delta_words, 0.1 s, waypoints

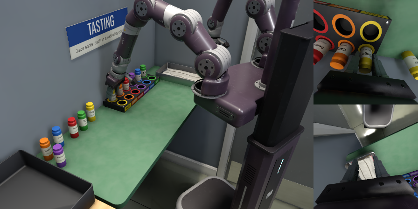R 296 556 1277, 0 100 0, -67 0 -74, 44. L -214 643 1092, -30 94 17, -47 1 -88, 36. Base. Camera 706, 1 54 84, 100 -2 0

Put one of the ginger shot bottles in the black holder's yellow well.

R right 0 tipaway 0 L up 1 close 4 B500500500
